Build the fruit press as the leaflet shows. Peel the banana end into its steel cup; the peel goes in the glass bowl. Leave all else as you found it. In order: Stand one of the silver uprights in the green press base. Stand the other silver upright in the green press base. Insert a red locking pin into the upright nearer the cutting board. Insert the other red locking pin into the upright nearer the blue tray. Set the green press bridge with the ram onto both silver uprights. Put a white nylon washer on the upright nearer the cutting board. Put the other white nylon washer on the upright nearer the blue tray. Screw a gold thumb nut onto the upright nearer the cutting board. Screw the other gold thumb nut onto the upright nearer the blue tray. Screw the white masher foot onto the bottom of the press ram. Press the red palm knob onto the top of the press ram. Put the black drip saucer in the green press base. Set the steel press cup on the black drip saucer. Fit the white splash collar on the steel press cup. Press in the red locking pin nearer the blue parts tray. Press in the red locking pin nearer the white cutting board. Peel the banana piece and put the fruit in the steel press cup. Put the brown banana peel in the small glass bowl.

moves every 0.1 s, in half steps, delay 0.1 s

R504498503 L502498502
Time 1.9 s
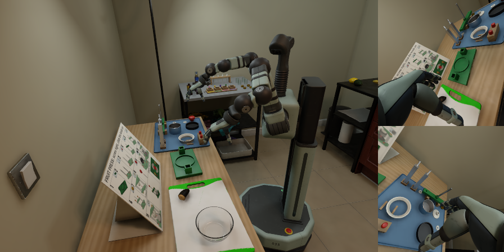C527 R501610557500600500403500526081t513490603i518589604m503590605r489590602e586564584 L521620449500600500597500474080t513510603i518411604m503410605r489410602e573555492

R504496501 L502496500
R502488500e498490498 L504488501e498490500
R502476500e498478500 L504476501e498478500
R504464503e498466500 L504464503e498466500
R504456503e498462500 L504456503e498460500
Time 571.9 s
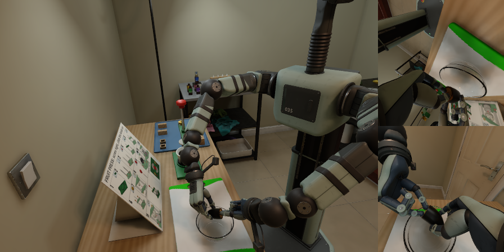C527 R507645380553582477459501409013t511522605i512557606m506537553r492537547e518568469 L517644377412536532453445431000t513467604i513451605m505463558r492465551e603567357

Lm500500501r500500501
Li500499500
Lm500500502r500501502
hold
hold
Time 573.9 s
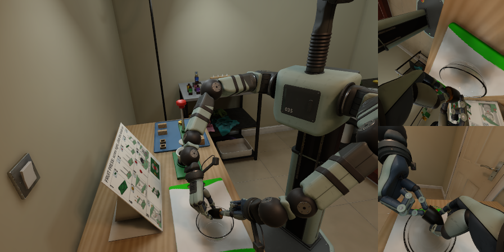C527 R507645380553582477459501409013t511522605i512557606m506537553r492537547e518568469 L517644377412536532453445431000t513466603i514452604m505463558r492465551e603567357

hold
hold
hold
L499500504
L497500504
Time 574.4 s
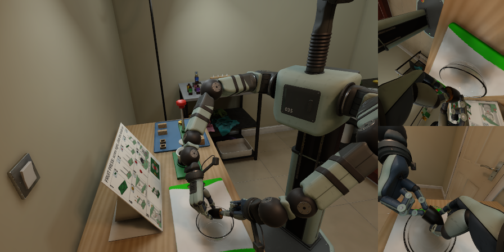C527 R507645380553582477459501409013t511522605i512557606m506537553r492537547e518568469 L517644377412536532453445431000t513466603i514453604m505463558r492465551e603568357

L497500504
hold
hold
hold
hold
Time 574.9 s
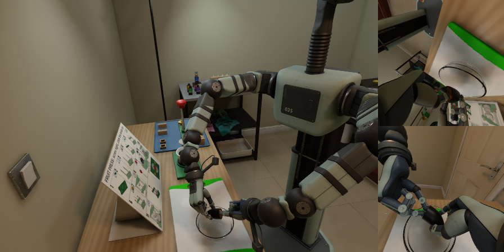C527 R507645380553582477459501409013t511522605i512558606m506537553r492537547e518568469 L517645377412536532453445431000t513466603i514453604m505463558r492465551e602568357

hold
hold
hold
Lt500503500i500498500m500500501r500500502
Lt499507501i499495501m500501503r500501504
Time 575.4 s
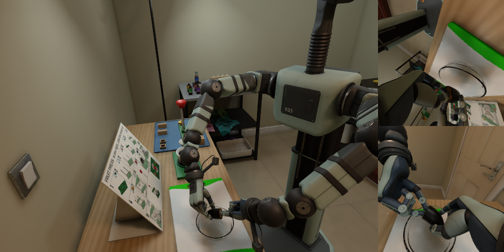C527 R507645380553582477459501409013t511522605i512558606m506537553r492537547e518568469 L517645377412536532453445431000t513467603i514452604m505463558r492465552e602568357

Lt499509501i499494501r500501504
Lt500509501i499494501m500501503
Lt500509501i499493501m500500502
Lt500509502i499493502
Lt499509501i499492502m500499501
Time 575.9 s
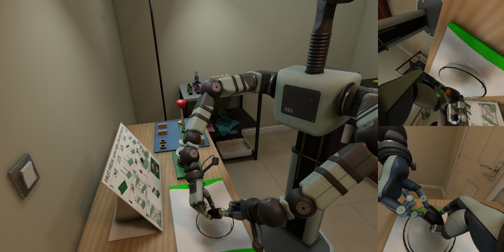C527 R507645380553582477459501409013t510522605i512558606m506537553r492537547e518568469 L517645377412536532453445431002t514471603i513450604m505464562r492466555e602568357

Li499492502
Lt499509502i499492502
Lt498509502i498491502
Lt498509502
Lt499508501i499494501
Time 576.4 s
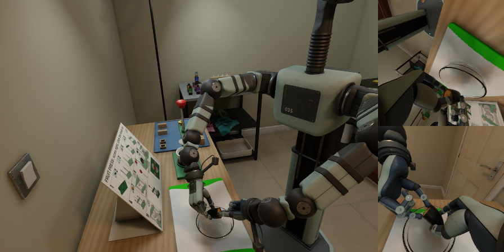C527 R507645380553582477459501409013t513522605i512558606m506537553r492537547e518568469 L517645377412536532453445431013t512478605i512442606m505463563r492466555e602568357

Lt500504501i500503500
Lt501502501i501505499
Lt501500501
hold
Lt502499500
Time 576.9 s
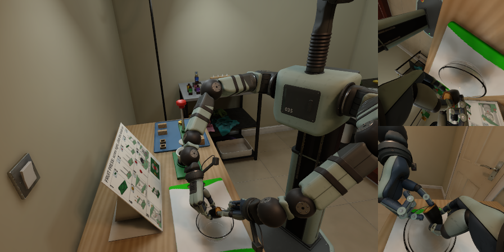C527 R507645380553582477459501409012t513523605i512558606m506537553r492537547e518568468 L517645377412536532453445431012t511479606i513446606m505463563r492466555e602568357

Lt502498500
Lt502498499
Lt502498499
Lt502498499
hold
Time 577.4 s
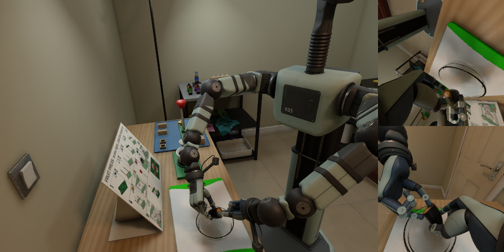C527 R507645380553582477459501409012t513523605i512558606m506537553r492537547e518568469 L517645377412536532453445431008t513476605i513446606m505463563r492466555e602568357

hold
Li500501500
hold
hold
L506496501
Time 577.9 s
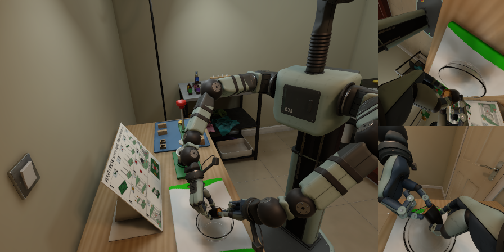C527 R507645380553582477459501409012t513523605i512558606m506537553r492537547e518568469 L517645377412536532453445431008t513475604i513446606m505463563r492466555e602568357

L512494500t500499500
L517492496
L519492495t499500500
L519492495
L517492496
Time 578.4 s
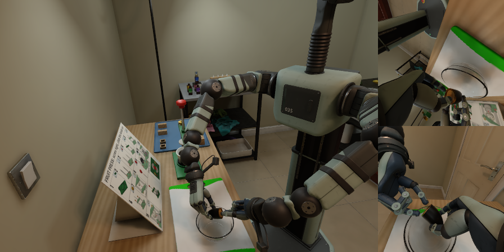C527 R507645380553582477459501409012t512523605i512558606m506537553r492537547e518568469 L521643375412536532453445431007t513475604i513446606m505463563r492466555e605566356

L510494500
hold
hold
L502498502
hold
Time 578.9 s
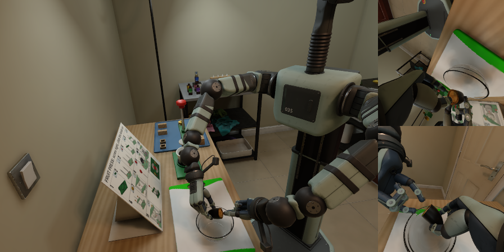C527 R507645380553582477459501409012t512523605i512558606m506537553r492537547e518568469 L521643375412536532453445431007t513475604i513446606m505463563r492466555e606565355

hold
hold
hold
hold
hold
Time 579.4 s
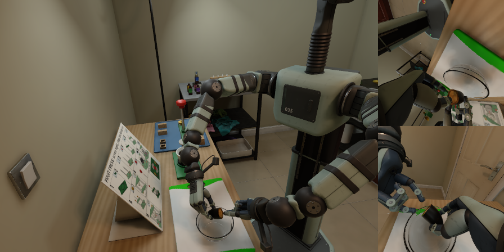C527 R507645380553582477459501409012t512523605i512558606m506537553r492537547e518568469 L521643375412536532453445431007t513475604i513446606m505463563r492466555e606565355

L497498504500502498500t500499500i500503500
L493498505499502496500t500496500i500505500
L491500505499500494500e487514504
L491498505499500492500t500499500e493512505
L493500505499500492500t500496499i501506498m500500498r500500499
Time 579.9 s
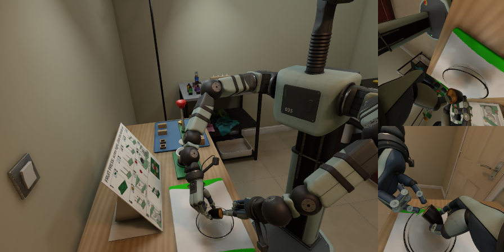C527 R507645380553582477459501409012t512523605i512558606m506537553r492537547e518568469 L519643376414540533449448431002t513472604i513451606m505463563r492466555e605566356

L493498505499500494500t500499500i500501500m500500499r500500501
Li500501500
L499498504500500498500t500498499i500502499m500500499r500500499
Lt500499500i500499500m500500501r500499500
L502498502i500498500r500499500
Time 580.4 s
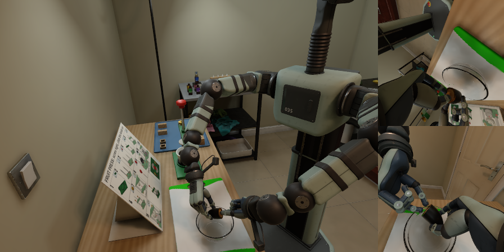C527 R507645380553582477459501409012t512523605i512558606m506537553r492537547e518568469 L518643376416542533448449431000t513469604i514455605m505463561r492466555e603566357

Lr500500501
hold
hold
hold
hold
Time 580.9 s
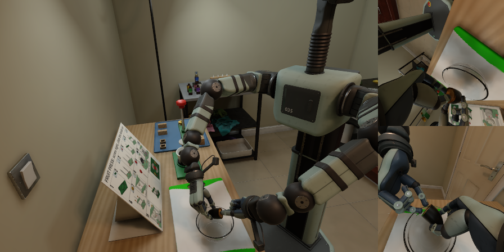C527 R507645380553582477459501409012t512523605i512558606m506537553r492537547e518568469 L518643376416542533448449431000t513470604i514452605m505463563r492466556e603566357

hold
hold
hold
Lt500498500i500501500
L500500502t500497499i500503499m500500499r500500499
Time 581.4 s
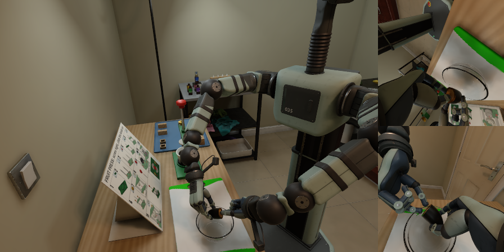C527 R507645380553582477459501409012t512523605i512558606m506537553r492537547e518568469 L518643376415542533448449431000t513469604i514452605m505463563r492466556e603566357

Lt499500500i500500501m499500500
Lt500499500i500501500m499500500
Lt500498499i500502499m500500498r500500499
Lt500501501i500501500m501500500r500500501
Lt500498499i500503499m501500499r500500499
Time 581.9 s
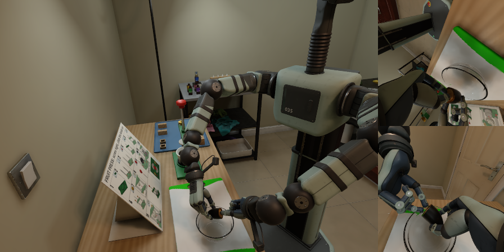C527 R507645380553582477459501409012t512523605i512558606m506537553r492537547e518568469 L518643376416542533448449431000t513468604i514454605m505463561r492466555e603566357

Lt500499500m500500498r500500498
Lt500500501i500499500m500500501r500500501
Lt500501501
Lr500500502
Li500499501
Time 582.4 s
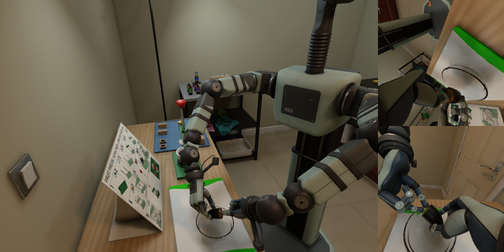C527 R507645380553582477459501409012t512523605i512558606m506537553r492537547e518568469 L518643376416542533448449431000t513468605i514454605m506463562r492466556e603566357

hold
hold
hold
hold
hold
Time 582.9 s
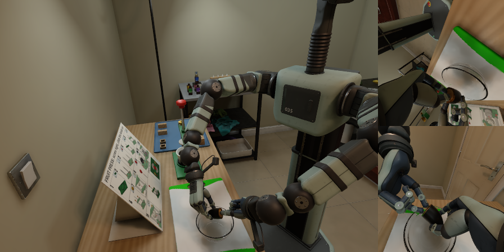C527 R507645380553582477459501409012t512523605i512558606m506537553r492537547e518568469 L518643376415542533448449431000t513468605i514453606m506463562r492466556e603566357

hold
L500498502
L497500504
hold
L499500504
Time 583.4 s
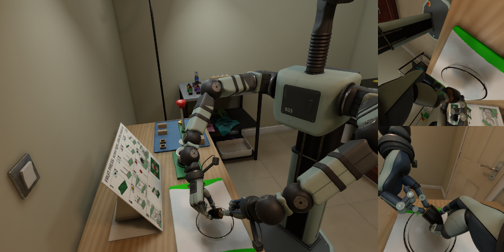C527 R507645380553582477459501409012t512523605i512558606m506537553r492537547e518568469 L518644376416542533448449431000t513468605i514453606m506463562r492466556e602567357

L497500504
L497500504
hold
hold
hold
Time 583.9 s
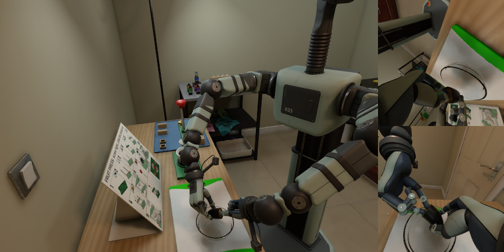C527 R507645380553582477459501409012t512523605i512558606m506537553r492537547e518568469 L517644376416543533448449431000t513468605i514453606m506463562r492466556e602567358

hold
hold
L499498504t500503500i499497499
Lt500506500i499494499
L499500504t500505500i499493499
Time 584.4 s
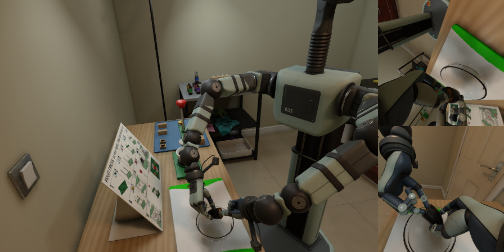C527 R507645380553582477459501409012t512523605i512558606m506537553r492537547e518568469 L517644377416542533448449431000t513469604i514452605m506463562r492466556e602567358

L497500504t500505500i499493500
L497500504t500505501i499493501
Lt499506501
Lt500501500i500497501m500500499r500500499
Lt500499500i500499501m500500498r500500498
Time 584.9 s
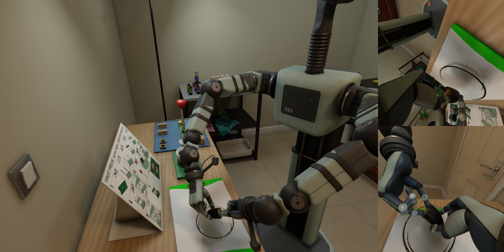C527 R507645380553582477459501409012t511523605i512558606m506537553r492537547e518568469 L516644376416543532448449431001t513469603i513449604m506463562r492466556e601568358

L499500504m500500497r500500497
hold
Lt499500500i500499500m500500497r500500498
hold
hold
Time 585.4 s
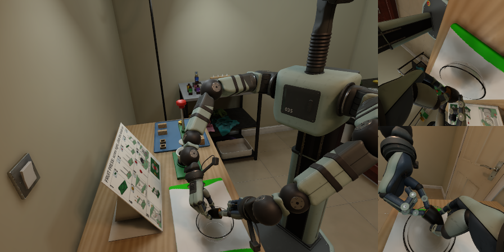C527 R507645380553582477459501409012t511523605i512558606m506537553r492537547e518568469 L516644376415542532448449431000t513466603i514450604m506463558r492466552e601568358

Li500499500r500499499
hold
hold
hold
hold
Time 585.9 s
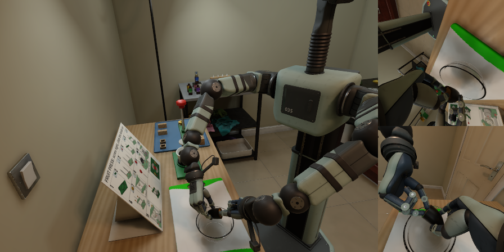C527 R507645380553582477459501409012t511523605i512558606m506537553r492537547e518568469 L516644377416542533448449431000t513466603i514450604m506463558r492465551e601568358

hold
hold
hold
Lt500501501
Lt500504501i499498501m500500501r500501501
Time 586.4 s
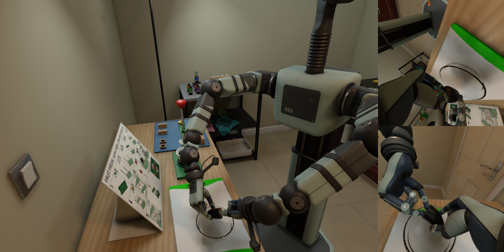C527 R507645380553582477459501409012t511523605i512558606m506537553r492537547e518568469 L516644377416542533448449431000t513466603i514450604m506463558r492465551e601568358

L499500504t500507502i499497502m500501503r500501503
Lt500509502i499496502r500501504
Lt500510502i499495502m500501503
Lt500511501i499493501m500500502
Lt499512501i499492501
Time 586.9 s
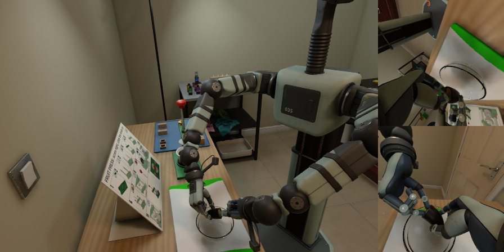C527 R507645380553582477459501409012t510523605i512558606m506537553r492537547e518568469 L516644377416543533448449431000t514469603i513451604m506464562r492466555e601568358

L497500504t499512502i499491502
Lt498512502i498491502
Lt498512502i498490502
Li498490502
L499498506t498511502i498491501
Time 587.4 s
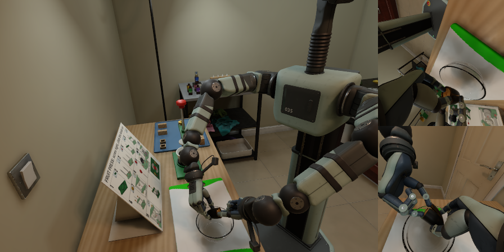C527 R507645380553582477459501409015t509521605i512560606m506537553r492537547e518568469 L516644377416543532448449431009t513477604i512445606m506464562r492466555e601568358

Li499493501
hold
Lt499505501i500496501
Lt500495499i501505499m499500499r500500499
Lt500494499i501506499m500500498r500500498
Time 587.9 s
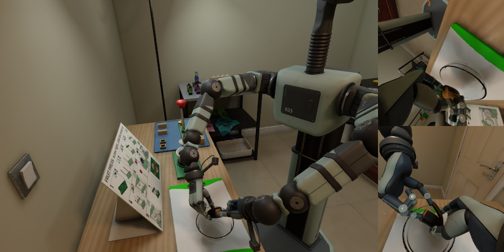C527 R507645380553582477459501409015t509521605i512559606m506537553r492537547e518568469 L516644377416543533448449431007t513475604i513447605m505464562r492466555e601568358

Lt500495499m500500497r500500497
Lt500498500
Lm500500498
Lr500499499
hold
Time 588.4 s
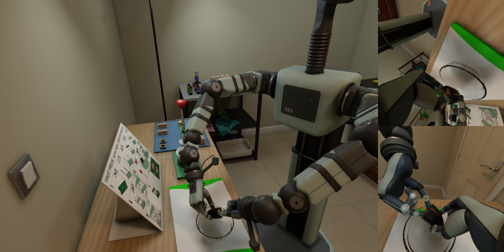C527 R507645380553582477459501409014t510522605i512559606m506537553r492537547e518568469 L516644377416543533448449431001t513471604i514451604m506464559r492466552e601568358

hold
L506496501m500500501r500500501
L510494498
L513492496t500502500
L513492496
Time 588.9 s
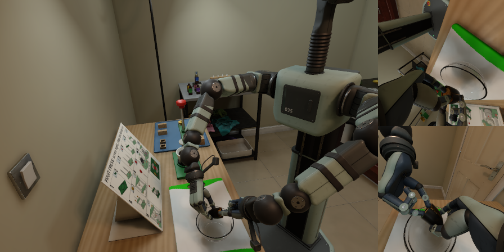C527 R507645380553582477459501409014t511522605i512558606m506537553r492537547e518568469 L517644376416542533448449431002t513472604i513450605m506464559r492466553e602567357

L515492496t499504501i499496501m500500502r500501503
L514494498
hold
Lt500501500m500500502
hold
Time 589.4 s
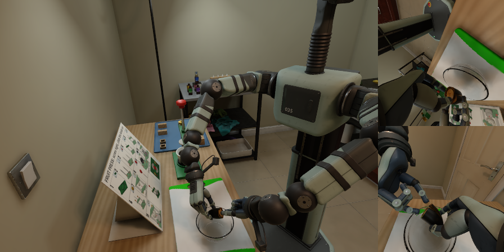C527 R507645380553582477459501409014t511522605i512558606m506537553r492537547e518568469 L519642376415542533448449431007t512475605i513446606m506464562r492467555e604566356

hold
hold
hold
hold
hold
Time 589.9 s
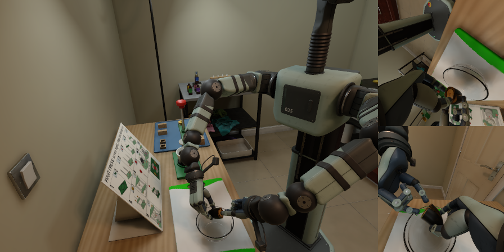C527 R507645380553582477459501409014t511522605i512558606m506537553r492537547e518568469 L519643376416542533448449431008t513475604i513446606m506464563r492467555e604566356

hold
L502498502498502502500i500502500
L504498503485508506500t500496500i501505500
L504498503468514511500t500495500i501506500
L504496503455522517500t500495500i501505500
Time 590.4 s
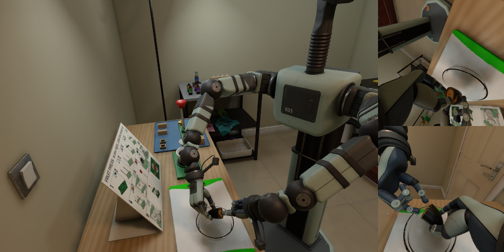C527 R507645380553582477459501409014t511522605i512558606m506537553r492537547e518568469 L520643375416543532447440440003t513473604i513450606m506464563r492467555e603561358

L504496503450526521500t500495500
L504496501446526522500t500497499i500505498m500499499
L504498501446526520500t500496499i500505498m500500498r500500498
L504498501446526520500t500499500i500499500m499500500r500499500
L502500500446526522500i500497501
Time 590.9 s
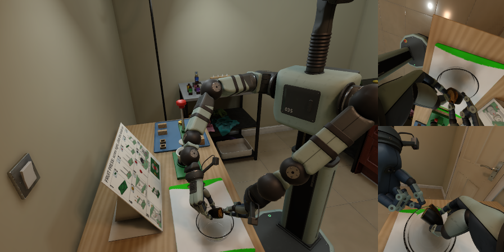C527 R507645380553582477459501409014t511522605i512558606m506537553r492537547e518568469 L520642375416543532453412494000t513468604i514455605m505464562r492466555e598547367

L502500500446526522500m500500501r500500501
L502498502446526520500
L500498502448526520500
L500500502448526522500
L500502502446526522500
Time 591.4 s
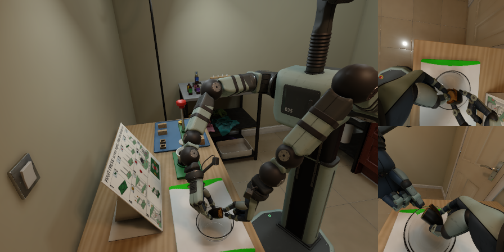C527 R507645380553582477459501409014t511522605i512558606m506537553r492537547e518568469 L520642375416542533475415546000t513468604i514453605m505464562r492466555e593540378

L500502502446526520500e469500546
L500500502453524519500
L500498502461520516500
L502498502476510511500
hold
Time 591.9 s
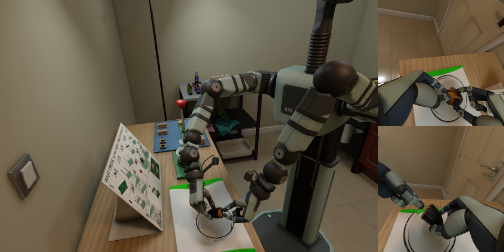C527 R507645380553582477459501409014t511522605i512558606m506537553r492537547e518568468 L520642375416543532494433574000t513468604i514453605m505464562r492466555e587540386

hold
L502500500
hold
hold
hold
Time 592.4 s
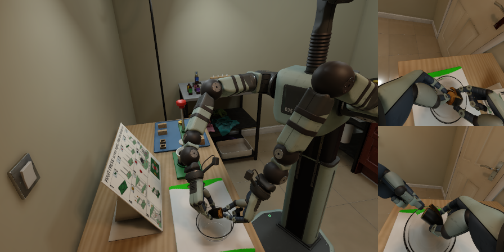C527 R507645380553582477459501409014t511522605i512558606m506537553r492537547e518568468 L520642375415543532494433574000t513468604i514453605m505464562r492466555e587540386

L501500504497498504500
L501502508495494509500
L500504510492492511500
L501504508494492511500
L499502506
